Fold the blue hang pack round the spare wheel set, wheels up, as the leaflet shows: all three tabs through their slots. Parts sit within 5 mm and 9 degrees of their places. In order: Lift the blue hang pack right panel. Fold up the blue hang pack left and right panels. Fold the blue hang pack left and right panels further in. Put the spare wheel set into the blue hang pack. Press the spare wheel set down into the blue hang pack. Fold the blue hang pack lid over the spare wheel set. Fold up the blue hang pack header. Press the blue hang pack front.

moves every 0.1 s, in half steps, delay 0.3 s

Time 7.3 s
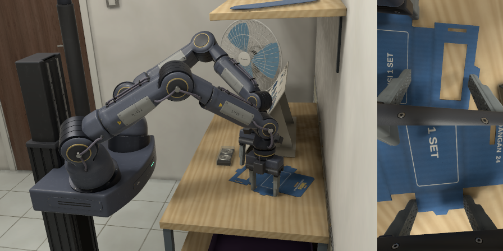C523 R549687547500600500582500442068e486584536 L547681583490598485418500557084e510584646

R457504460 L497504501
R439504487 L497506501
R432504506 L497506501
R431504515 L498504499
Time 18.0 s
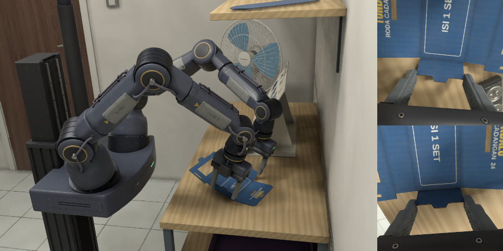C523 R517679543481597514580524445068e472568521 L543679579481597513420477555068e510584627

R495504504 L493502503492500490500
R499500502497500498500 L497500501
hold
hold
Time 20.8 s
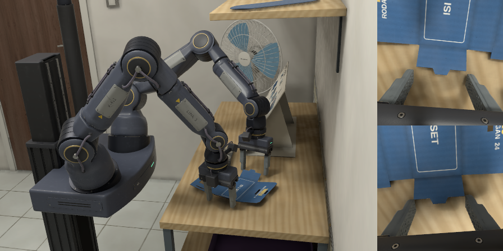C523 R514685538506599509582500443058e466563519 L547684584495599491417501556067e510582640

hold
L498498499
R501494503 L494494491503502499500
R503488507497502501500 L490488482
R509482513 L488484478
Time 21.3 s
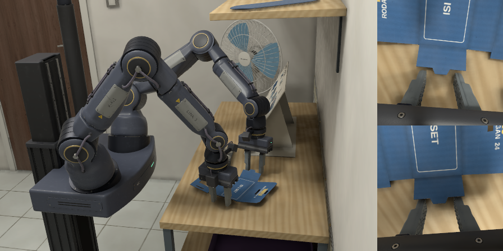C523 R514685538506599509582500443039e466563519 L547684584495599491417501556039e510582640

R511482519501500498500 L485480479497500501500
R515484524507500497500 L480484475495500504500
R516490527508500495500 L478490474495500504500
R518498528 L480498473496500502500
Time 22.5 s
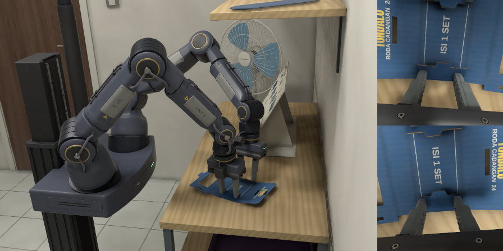C523 R522685549508599511582500443039e471566524 L539684571492599489418500557039e510582633

hold
hold
hold
hold
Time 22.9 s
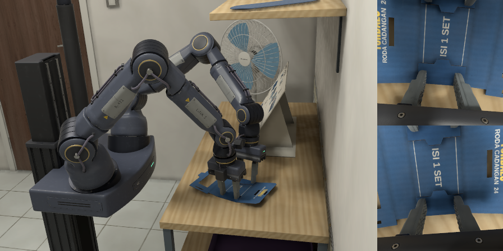C523 R522686549508599511582500443040e471567524 L538686571492599489418500557039e510583633

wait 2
R498502499 L500498500
R498490499e497494505 L500486500
R499472502e488486504 L498470499e495492511
R503454509e481480504 L491454492e489484510
R507452514 L485450486e486478500
R507476512 L489474488e493488496
R501506503 L497508498e505506496
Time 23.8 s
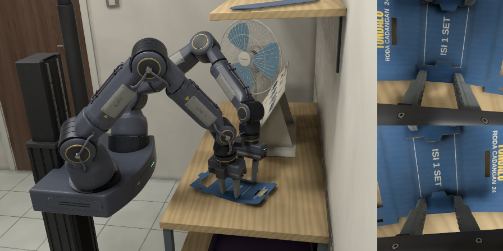C523 R522682549508599511582500443039e469564525 L539682571492599489418500557039e509581635

R486518481 L513520518e509514508
R472510463 L524510537e507512523
R473488464 L523490538e500500526
R481468474 L516466527e491488521
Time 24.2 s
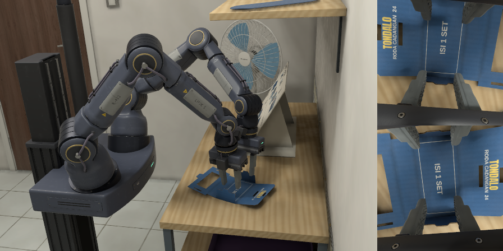C523 R523679550508599511582500443039e468563525 L537678569492599489418500557040e508580635

R489472488 L507470514e492490512
R493488496 Le498498503
hold
L498500499
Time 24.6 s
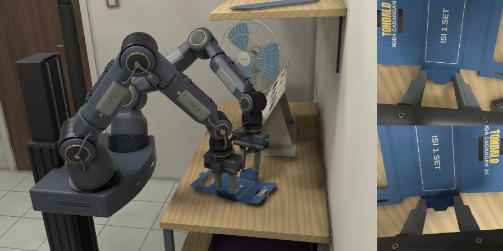C523 R519676543508599511582500443039e463560521 L542675576493599489418500557039e507578639

R498500499500500500460 L497500501500500500530
R489498498 L494500510500498500500
R479500496499500502500 L489500521501494498500
R466508495496500502500 L481498545504488498500
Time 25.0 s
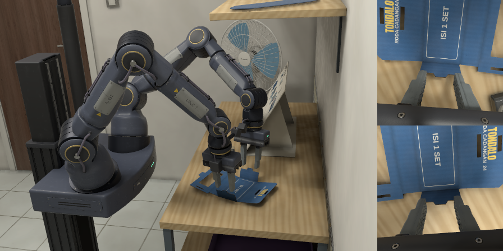C523 R518675543508599511582500443039e462560521 L542675576492599489418500557039e507578639

R461516494494500501500 L473498568507484497500
R473522497496500502500 L468498584507480497500
R488522500 L463500591507478497500
R497514501 L463500595508476498500
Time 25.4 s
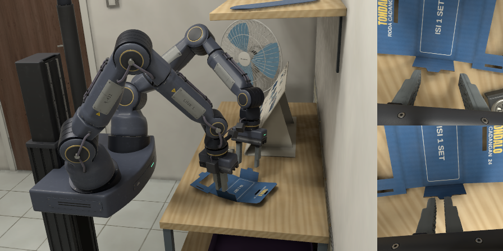C523 R513677542507599510582500443000e461558521 L539675584494599490414500552069e503573645

L461500594509476497500
L463500588508478495500
L468498577507482497500
L477498559506486499500
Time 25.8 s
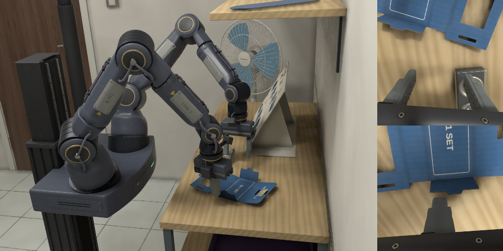C523 R511680542506599509582500443000e463559522 L532675604498600495407500536069e493565654

L485500535504492500500
L492500516
hold
hold
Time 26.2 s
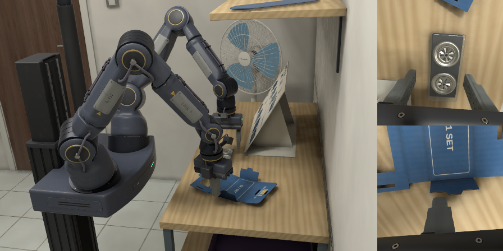C523 R511680542506599509582500443000e463559522 L526675619500600499403501524069e487560658

L498506499
L500516500
L499528502
L499534502500498500500
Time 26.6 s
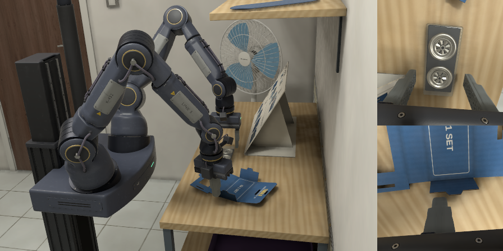C523 R511680542506599509582500443000e463559522 L526676620500600500403500523069e487561658

L497530501
L497520501
L497508501
L498502499
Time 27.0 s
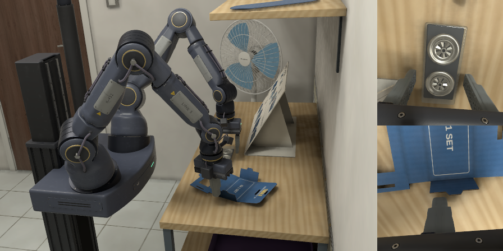C523 R511680542506599509582500443000e463559522 L526683620500600500403500523069e491564657

hold
hold
L499498502501500498474
hold
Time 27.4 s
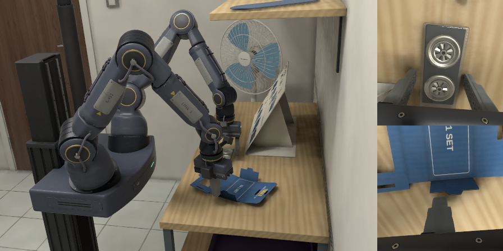C523 R511680542506599509582500443000e463559522 L526684620500600500403500523069e492564656

hold
hold
hold
hold
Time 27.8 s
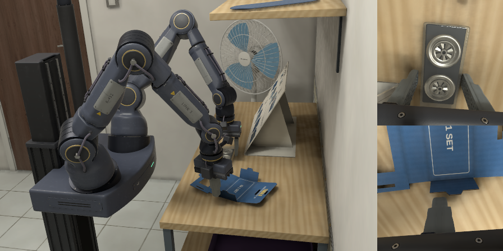C523 R511680542506599509582500443000e463559522 L526684620500600500403500523053e492564656

L498496499
L498486499
L497472498
L496448495
L499430483500502500500
L504444450500510500500
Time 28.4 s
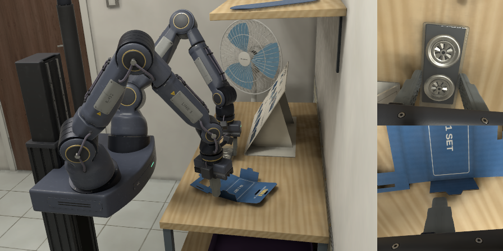C523 R511680542506599509582500443000e463559522 L526682620500600500403500523053e490563657

L508474417499516502500
L510494402499518502500
L512500396500520500500
L511500398499520497500
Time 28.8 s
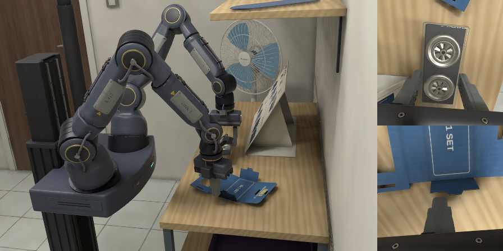C523 R511680542506599509582500443000e463559522 L526671613500600500404500527053e488560654

L511500398498518499500
L511500398500518500500
L511502398500518500500
L510502407498518499500
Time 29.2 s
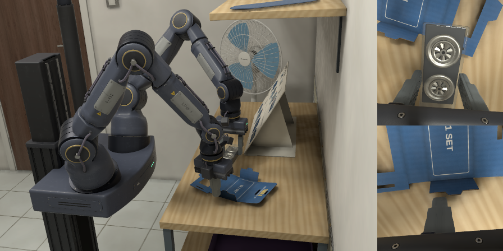C523 R511680542506599509582500443000e463559522 L529671587500600500410500543053e496565641

L509500420498516499500
L506500442498512499500
L502500463
L501498484498502499500
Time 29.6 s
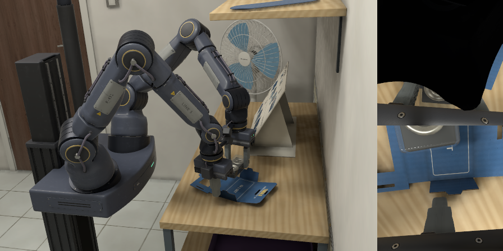C523 R511680542506599509582500443000e463559522 L532671569500600500415500553053e502572627

hold
hold
L497498501
L497500501
